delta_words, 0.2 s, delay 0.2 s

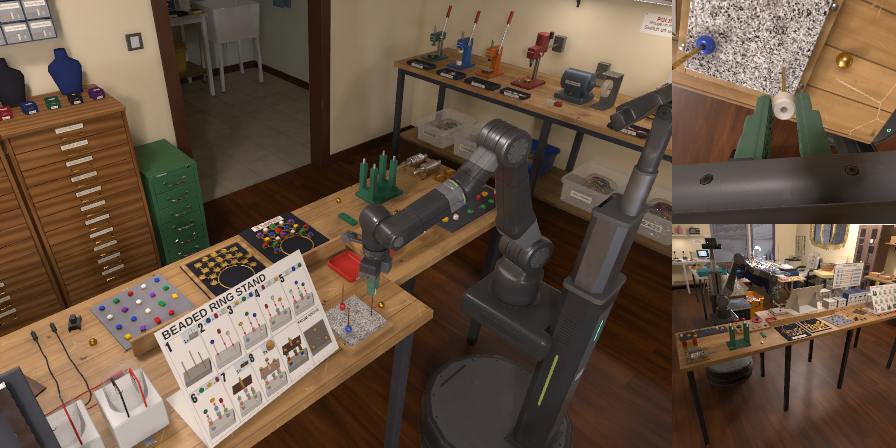R 113 930 1052, 0 100 0, 42 0 91, 18. Base. Camera 1065, 1 56 83, 100 -1 0

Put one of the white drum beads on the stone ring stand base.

R down 65 tipaway 0 close 4 B500500500
